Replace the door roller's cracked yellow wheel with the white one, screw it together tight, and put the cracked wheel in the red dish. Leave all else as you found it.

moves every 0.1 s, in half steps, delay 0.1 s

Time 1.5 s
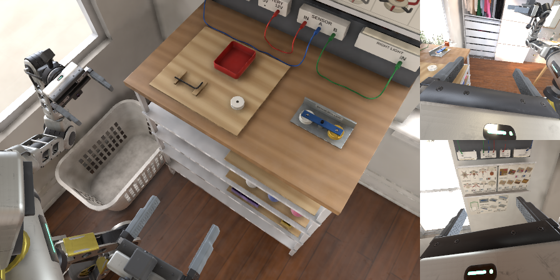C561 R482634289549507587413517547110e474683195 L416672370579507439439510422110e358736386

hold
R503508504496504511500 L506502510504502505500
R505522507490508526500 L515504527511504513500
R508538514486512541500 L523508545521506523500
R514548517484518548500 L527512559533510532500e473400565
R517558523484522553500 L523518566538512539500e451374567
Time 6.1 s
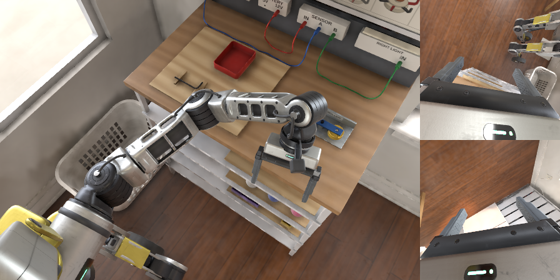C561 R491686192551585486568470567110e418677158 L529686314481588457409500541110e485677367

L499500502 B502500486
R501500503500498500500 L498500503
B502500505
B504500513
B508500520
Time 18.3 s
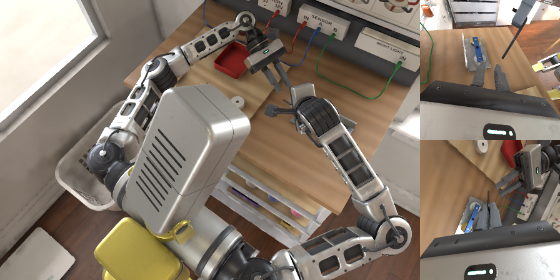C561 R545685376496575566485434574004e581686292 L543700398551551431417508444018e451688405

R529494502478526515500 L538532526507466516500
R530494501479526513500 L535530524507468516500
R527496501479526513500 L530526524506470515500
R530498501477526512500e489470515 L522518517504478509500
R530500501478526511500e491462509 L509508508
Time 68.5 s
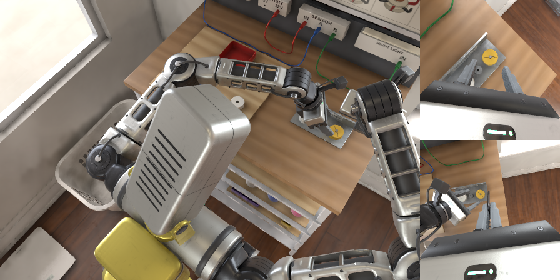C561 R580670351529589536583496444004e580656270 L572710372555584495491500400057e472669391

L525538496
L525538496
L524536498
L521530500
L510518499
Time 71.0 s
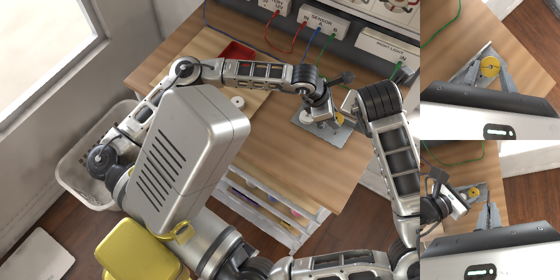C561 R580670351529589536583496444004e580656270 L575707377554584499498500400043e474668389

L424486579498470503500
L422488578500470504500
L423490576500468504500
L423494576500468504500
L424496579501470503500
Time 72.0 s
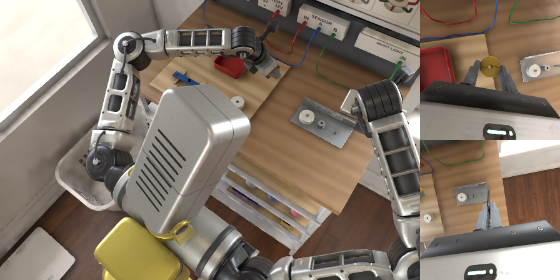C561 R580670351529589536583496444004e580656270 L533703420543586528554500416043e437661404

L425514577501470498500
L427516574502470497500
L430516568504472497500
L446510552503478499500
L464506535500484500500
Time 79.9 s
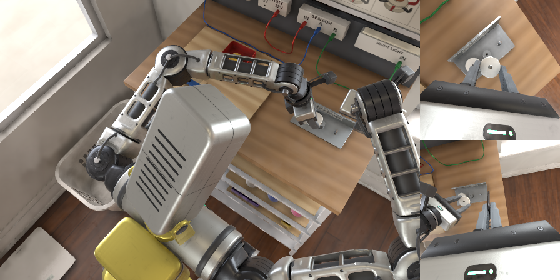C561 R580670351529589536583496444004e580656270 L565709375546589499499500400043e469665392

L521506491
L506502497500502500500
hold
hold
L516504500
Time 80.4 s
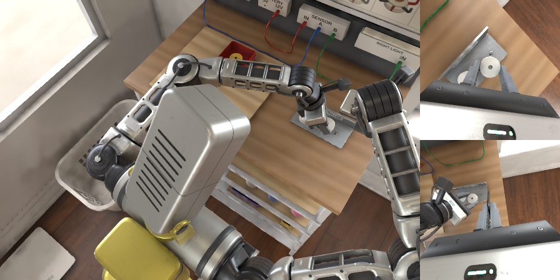C561 R580670351529589536583496444004e580656270 L571711372547588496491500400043e474667388

L532506500
L540512497
L539514496
L526518499
L512522500
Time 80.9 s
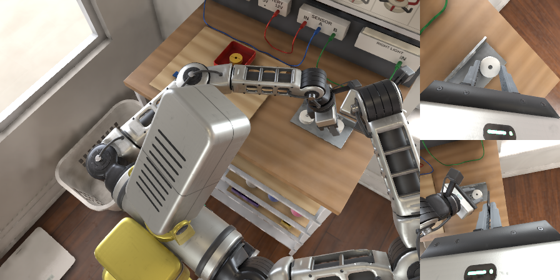C561 R580670351529589536583496444004e580656270 L578713372547588496491500400043e481670382

L502524501
L498526499
L500526500
L500522500
L500514500
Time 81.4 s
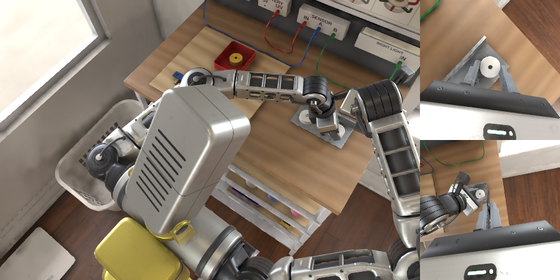C561 R580670351529589536583496444004e580656270 L580720372547588496491500400043e482674382

hold
hold
L500502500500500500512
hold
hold
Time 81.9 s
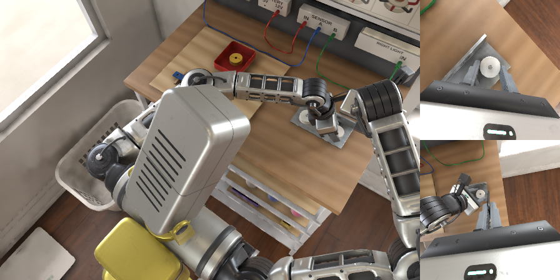C561 R580670351529589536583496444004e580656270 L580721372547588496491500400055e482675382

hold
L497490501
L493472501
L482452504
L467440509500502500500
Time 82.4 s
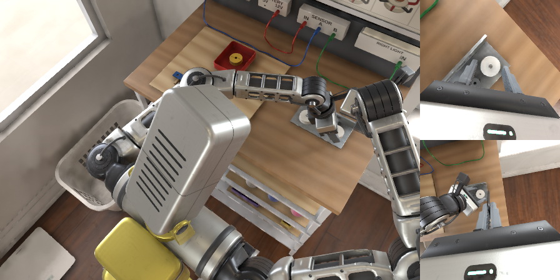C561 R580670351529589536583496444004e580656270 L579719372547588496491500400055e481673383

L447446521500506500500
L426466534500510500500
L414482543498512499497
L407490547497512501500
L407490547499512502496
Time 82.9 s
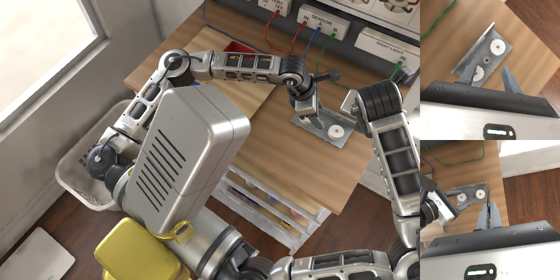C561 R580670351529589536583496444004e580656270 L563707379548587493485500401053e466667395

L408490545500514500500
L408492545500514500500
L406494546497514501500
L406494546497512501497e410508521
L407494547500512500500
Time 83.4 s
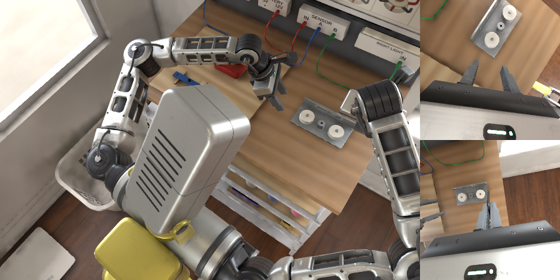C561 R580670351529589536583496444004e580656270 L538704392547587487473500404049e441670406

L408496545500514500500
L407500544498514499500
L407502547498512499497
L407504547498512499500
L408506545498514499500
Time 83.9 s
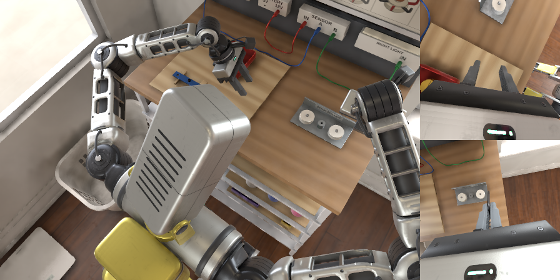C561 R580670351529589536583496444004e580656270 L512704404547586481462500407043e417674408

L408508545500512500500
L408508545500512500496
L408510545498512499500e440512480
L407512547498512499500e446508479
L408510545498512499500e453510481
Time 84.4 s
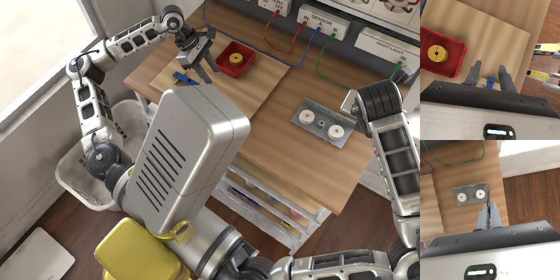C561 R580670351529589536583496444004e580656270 L487706417546585475452500412039e398679404

L411510544498512499497e459508479
L414512543500512500500
L428510535500510500500
L447506525500508500500
L468504516
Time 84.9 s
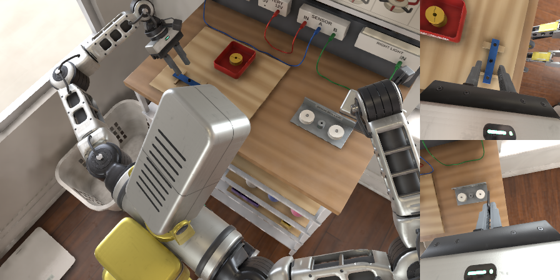C561 R580670351529589536583496444004e580656270 L464708429544584469442500418036e388681399

L487502507500502500500
hold
hold
hold
hold
L507514495
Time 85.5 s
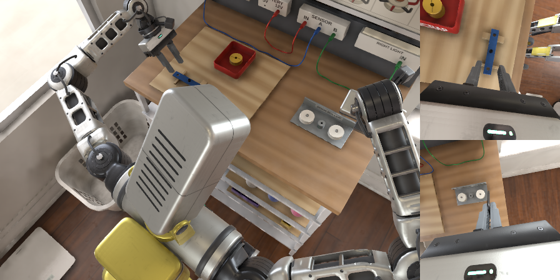C561 R580670351529589536583496444004e580656270 L459709431543584468441500420036e387682399

L515528490
L519538486
L520540484
L518538485
L516530488
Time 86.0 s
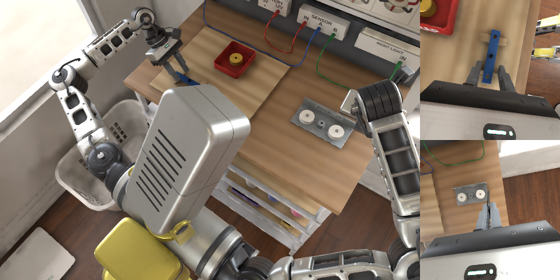C561 R580670351529589536583496444004e580656270 L464717427543584468441500420036e387684399

L508516493
L503506499
hold
L500500500500498500464
hold
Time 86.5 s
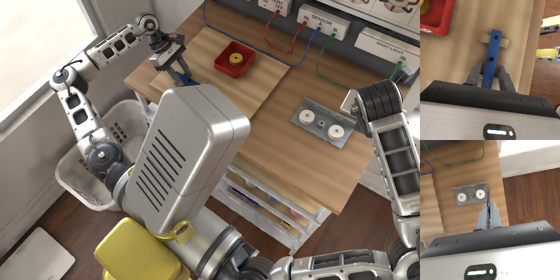C561 R580670351529589536583496444004e580656270 L465721426543584468441500419036e386685399

hold
hold
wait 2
L500480500
L503458499
L513442493
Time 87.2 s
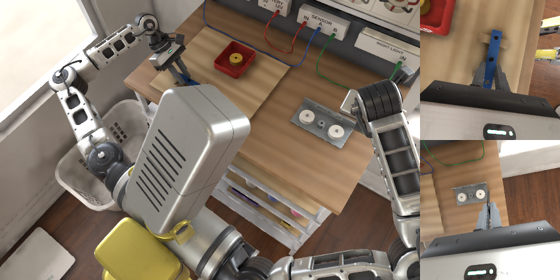C561 R580670351529589536583496444004e580656270 L465719426544584468441500419021e386684399

L527436485
L552454469
L576478455500502500500
L588490449e544486520
L590490450e548484520
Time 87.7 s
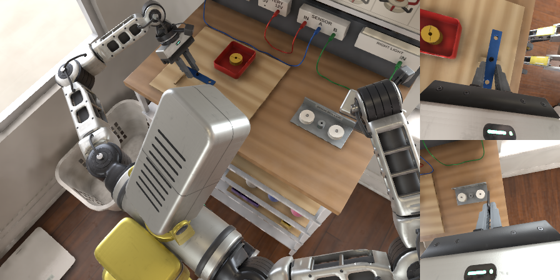C561 R580670351529589536583496444004e580656270 L476707420543585468441500419021e393681402

L590492450e555484520
L590494450
L588494449
L589496447
L589500447
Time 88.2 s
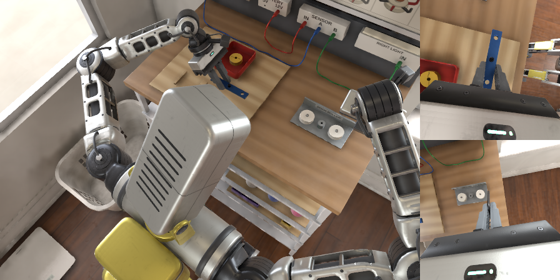C561 R580671351529589536583496444004e580656270 L501705405543585468441500420021e410677407

L590504450
L587506450
L588508449
L588510449e583488491
L588512449e581488486
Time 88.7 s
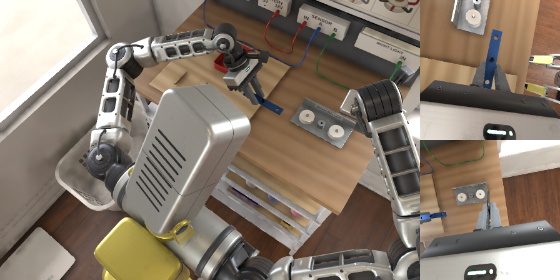C561 R580670351529589536583496444004e580656270 L526706391543585468441500420021e432675409

L588512449
L587514450
L585514451
L578512454
L562510466
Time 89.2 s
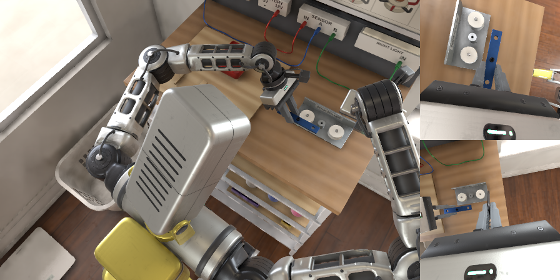C561 R580670351529589536583496444004e580656270 L550709377543585468441499420021e455674402

L542506478
L519502490
hold
L499500502
hold
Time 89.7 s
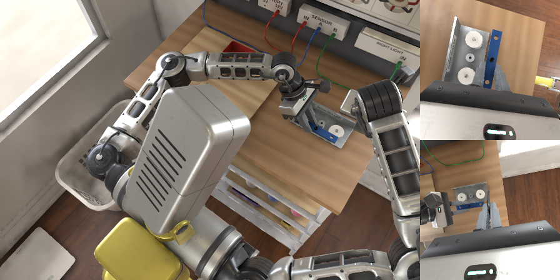C561 R580670351529589536583496444004e580656270 L559711371543584468441500419021e465674397

L500500500
L503500504
L512502516
L524504532
L533508544
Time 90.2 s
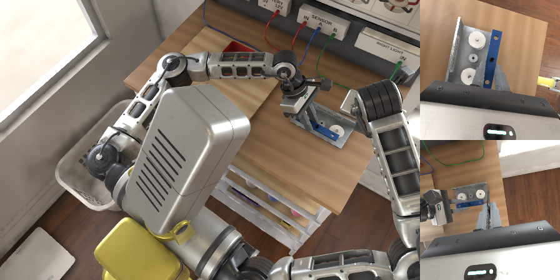C561 R580670351529589536583496444004e580656270 L561711374543584468441500419021e466675397

L534512542
L521522528501502498500
L509526512
L503520504
L500512500
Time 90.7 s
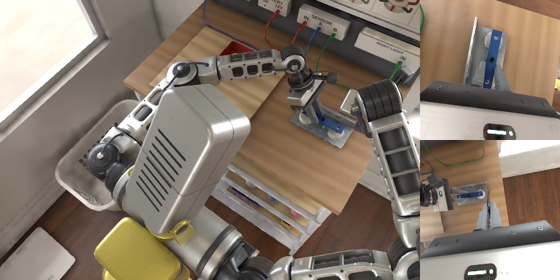C561 R580670351529589536583496444004e580656270 L567716381543584468440500420021e472678393

L500508500
L500506500
L498506499
L498506499
L500504500
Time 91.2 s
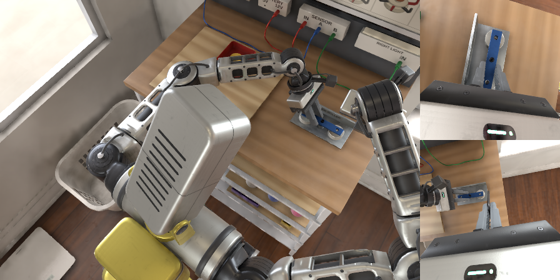C561 R580670351529589536583496444004e580656270 L567718381543584468440500420021e472680393

L500504500
hold
hold
L500500500498500499515
hold
L500500500500500500500
